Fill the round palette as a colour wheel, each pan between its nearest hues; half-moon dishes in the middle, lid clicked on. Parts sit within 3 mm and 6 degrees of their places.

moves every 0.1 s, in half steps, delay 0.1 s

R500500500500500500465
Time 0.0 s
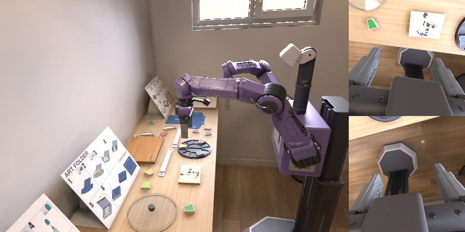C524 R572632576500600500522500597094e635593628 L509625489500600500523500597094e583575451

R490510511500504500500
R476524529500512500500
R457544554500524500500
R440560578500536500500
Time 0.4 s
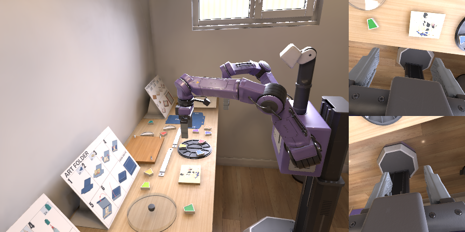C524 R569635579500600500527500596059e634594629 L509625489500600500523500597094e583575451

R429572592500548500500e481538520
R424576596500558500500e477538517
R422578597501566502500e474532510
R422578597501570502500e471528505
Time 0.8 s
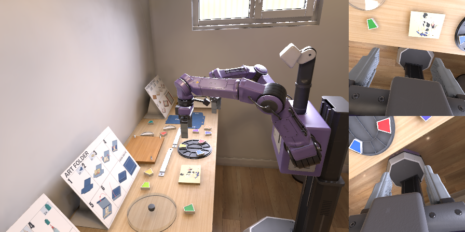C524 R556647595501600500555500583059e631600632 L508625490500600500523500597094e583575451

R423578599501572502500e464526499
R423580599501572502500e458524496
R422582597501572502500e451524490
R423584594501568502500e445528486
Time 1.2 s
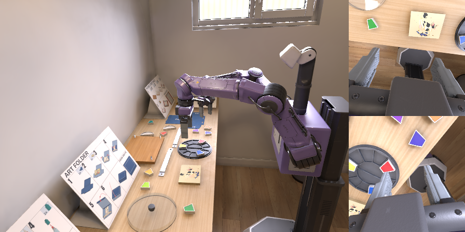C524 R540664615501600500589499546059e622606632 L508625490500600500523500597094e583575451

R430592586501562502500e442536486
R441602575503556501500e444544485
R457600554501544502500e455542488
R473584533502530504500e469536495
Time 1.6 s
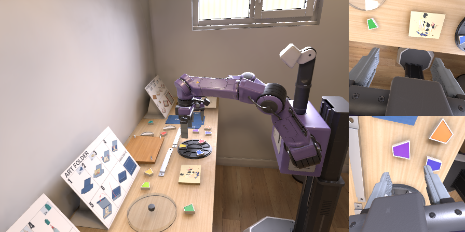C524 R530679628501600500599499514059e614611629 L508625489500600500523500597094e583575451

R487554515502516504500
R495526503
hold
hold
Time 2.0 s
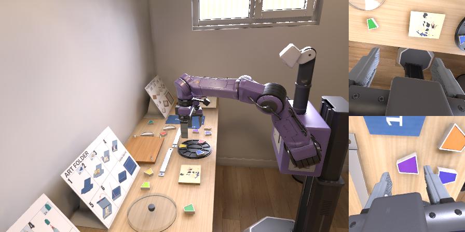C524 R528689631500600500600500504059e610616629 L509625490500600500523500597094e583575451

hold
R500502500
R503524501
R504546500
R503556501
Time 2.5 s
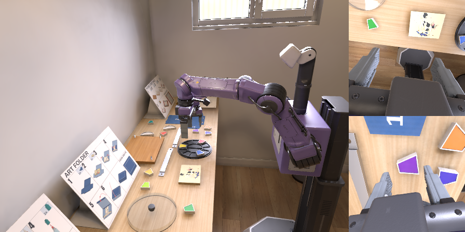C524 R528690631500600500600500504059e610616629 L509625489500600500523500597094e583575451

R502550499
R500530500
hold
hold
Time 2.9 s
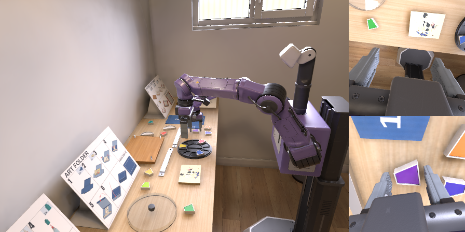C524 R528699631500600500600500504059e608619629 L508625490500600500523500597094e583575451

hold
R500500500
R500500500500502500460
R500500500500502500460
R500500500500500500460
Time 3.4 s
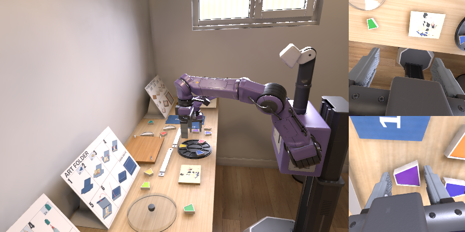C524 R528699631500600500600500504059e608619629 L508625490500600500523500597094e583575451

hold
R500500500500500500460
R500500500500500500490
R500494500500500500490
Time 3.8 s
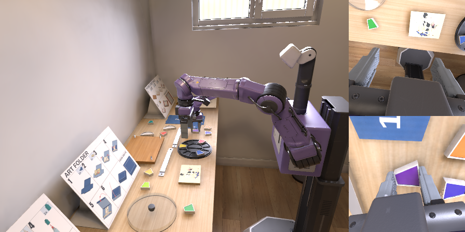C524 R528699631500600500600500504042e608619629 L508625490500600500523500597094e583575451

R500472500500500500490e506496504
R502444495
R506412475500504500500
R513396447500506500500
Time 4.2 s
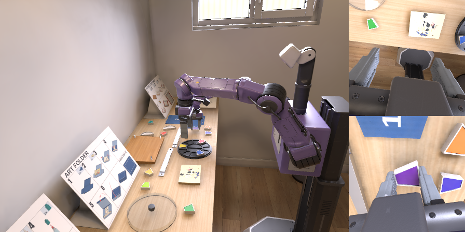C524 R528693630500600500600500504042e609618629 L508625490500600500523500597094e583575451

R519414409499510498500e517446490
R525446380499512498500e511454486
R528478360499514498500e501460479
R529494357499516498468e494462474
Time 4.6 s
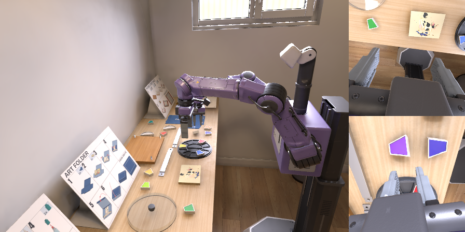C524 R532679613500600500600500497032e613609628 L509625489500600500523500597094e583575451

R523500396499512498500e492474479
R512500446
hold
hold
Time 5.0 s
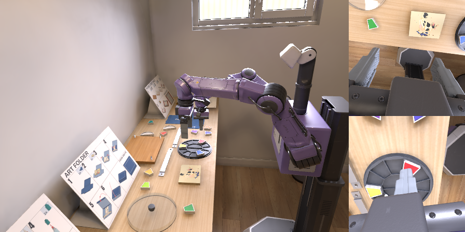C524 R535679597500600501600500491000e612603624 L509625489500600500523500597094e583575451

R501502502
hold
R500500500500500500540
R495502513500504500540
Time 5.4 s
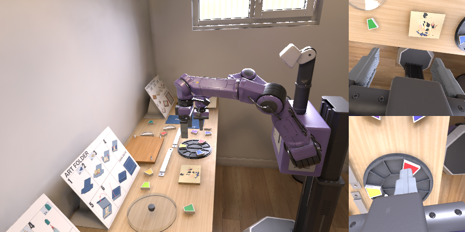C524 R535679597500600500600500491000e612603624 L508625489500600500523500597094e583575451

R489506536500508500540
R480512569500518500520
R471518598500528500500e494524510
R466524614500536500500e489532510
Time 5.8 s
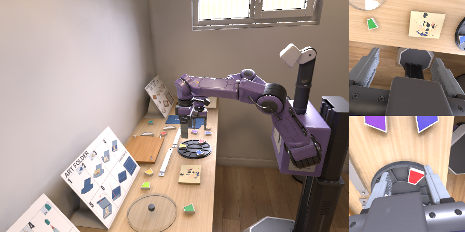C524 R533680605500600500599500484059e611604624 L508625489500600500523500597094e583575451

R465530617501538502500e483536506
R470534599501532502500e479534501
R478536570503522501500
R488528539503512501500
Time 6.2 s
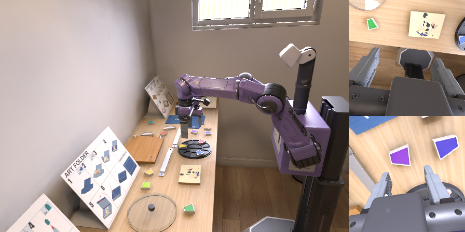C524 R527686625500600500593499463059e609611626 L508625490500600500523500597094e583575451

hold
hold
hold
hold
